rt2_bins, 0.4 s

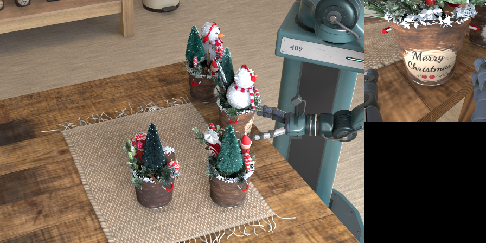R 236 -100 42, 17 -98 -12, -99 -17 0, 106, tips 0 -64 122, 10 62 123, -10 63 123. Camera 1567 178 1021, -76 -29 -59, -36 93 2

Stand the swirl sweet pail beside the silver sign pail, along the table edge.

0 173 178 130 128 127 139 0 128 128 128 128 128 128 128 128 128
